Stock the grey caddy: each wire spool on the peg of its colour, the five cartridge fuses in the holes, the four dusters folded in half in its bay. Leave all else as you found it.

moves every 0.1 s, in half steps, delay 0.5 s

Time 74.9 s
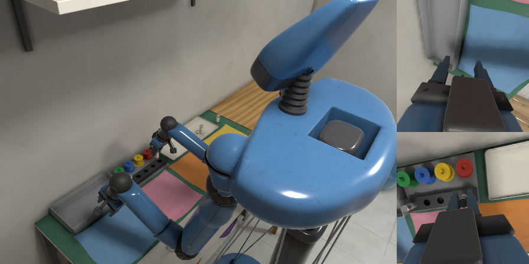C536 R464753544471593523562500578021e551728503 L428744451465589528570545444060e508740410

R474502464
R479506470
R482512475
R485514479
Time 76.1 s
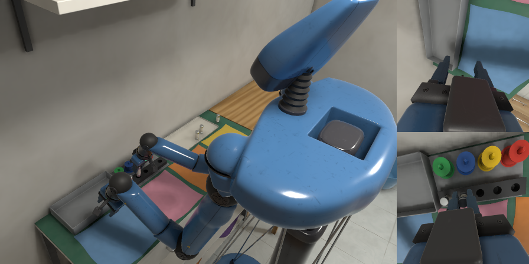C536 R446757519471593523562500578021e540722494 L428744451465589528570545444060e508740410

R500502500
R500504500
R500506500
R500508500
R500508500
R500506500
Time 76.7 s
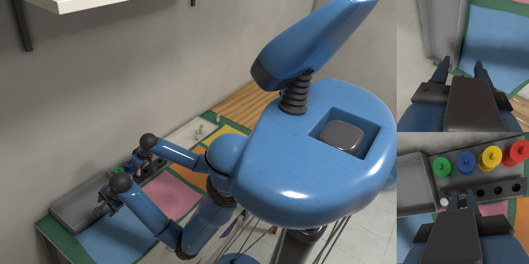C536 R446758519471593523562500578021e540722494 L428744451465589528570545444060e508740410

R501506498
R501508498
R500510500
R500512500
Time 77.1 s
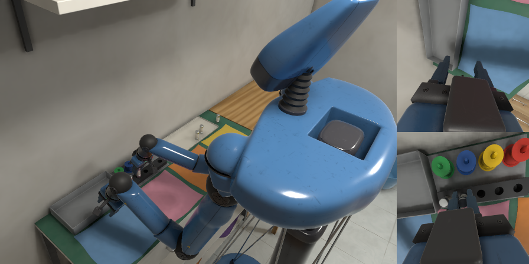C536 R446759519471593523562500578021e541722494 L428744451465589528570545444060e508740410

R500512500
R500510500
R500508500
R502506501
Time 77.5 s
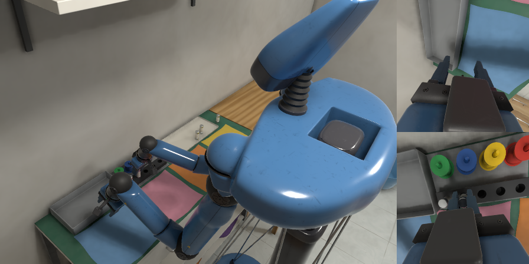C536 R446761519471593523562500578021e541723493 L428744451465589528570545444060e508740410

hold
R500500500
hold
hold
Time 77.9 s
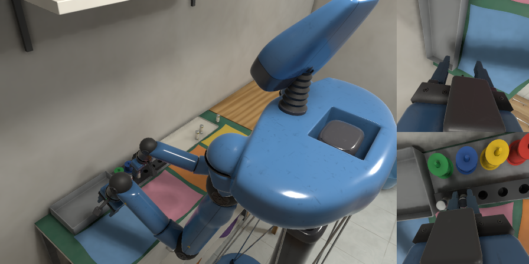C536 R446764519471593523562500578021e541723493 L428744451465589528570545444060e508740410

R500500500500500500510
hold
hold
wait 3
R502480499
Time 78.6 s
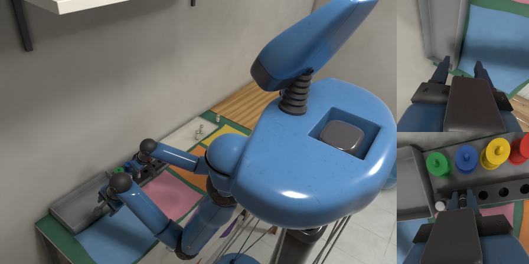C536 R446765519471593523562500578021e541723493 L428744451465589528570545444060e508740410

R505462497
R505456495
R507458498500500500507
R516464508
R529472522500500500513
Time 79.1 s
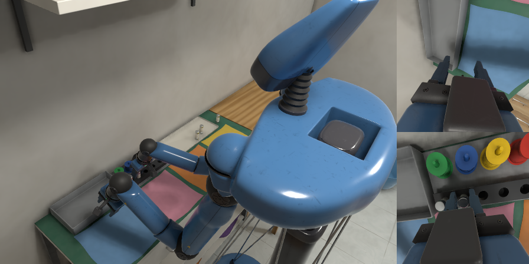C536 R446765519471593523562500578031e541723493 L428744451465589528570545444060e508740410

R540482537
R547488550
R548494554
R545498555
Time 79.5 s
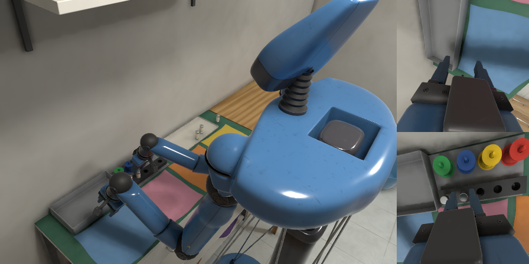C536 R447756518470593523562500578031e541723493 L428744451465589528570545445060e508740410

R547500558
R552500563
R555500568
R556500570
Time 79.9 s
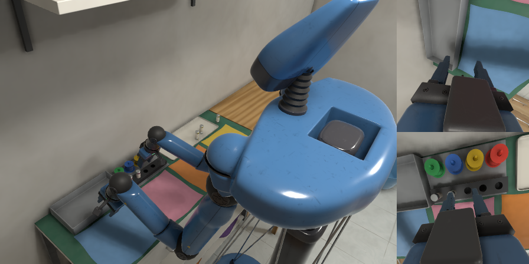C536 R457751527470593523562500579044e547727497 L428744451465589528570545444060e508740410

R559500573
R561500576
R561502576
R561502576
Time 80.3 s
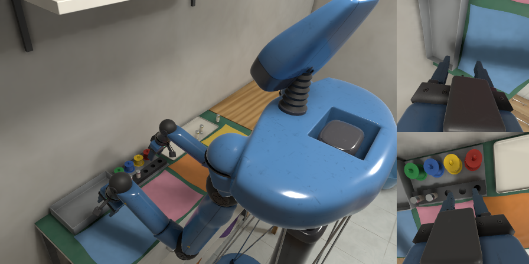C536 R466751539470593523562500578044e553729501 L428744451465589528570545445060e508740410

R560500578
R559500575
R557500573
R558500571
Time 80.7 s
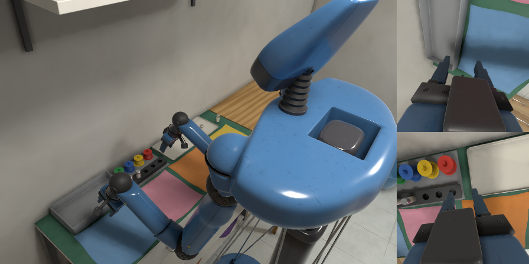C536 R479751555470593523562500579044e559732506 L428744451465589528570545445060e508740410

R553500568
R549502565
R546502560
R544502555
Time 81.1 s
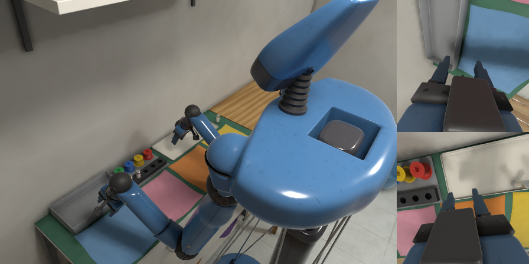C536 R493752572470593523562501579044e565732512 L428744451465589528570545445060e508740410

R539500547
R533500540
R526502534
R520504526
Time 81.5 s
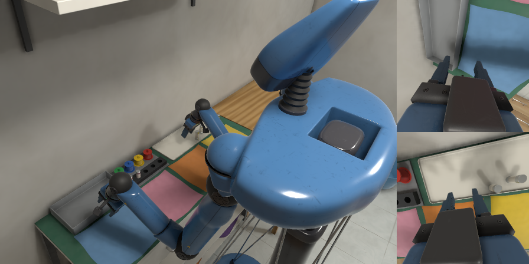C536 R505752587470593523562500579044e569732519 L428744451465589528570545445060e508740410

R515510521
R510518517
R505524514
R501528511
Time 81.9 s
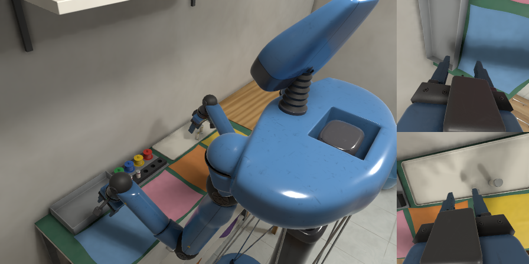C536 R513752598470593523562500579044e572730524 L428744451465589528570545444060e508740410

R500530506
R499528502
R499526502
R498524499
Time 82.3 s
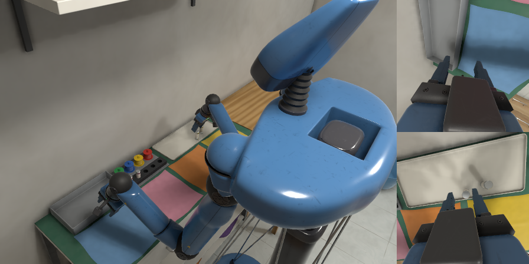C536 R517755603470593523562500578044e573729526 L428744451465589528570545444060e508740410

R498520499
R500514500
R500506500
hold
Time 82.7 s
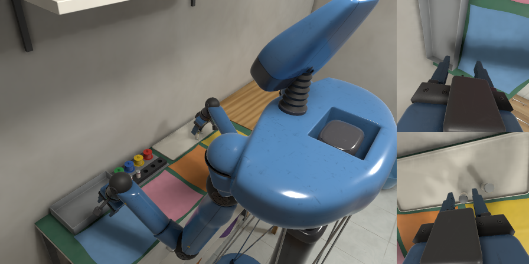C536 R517761605470593523562500578044e574730525 L428744451465589528570545444060e508740410

hold
hold
R500500500500500500493
hold
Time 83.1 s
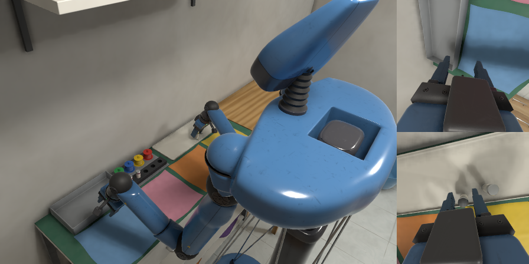C536 R517766605470593523562500578044e574730525 L428744451465589528570545444060e508740410

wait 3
R500498500500500500493
hold
R500500500500500500493
hold
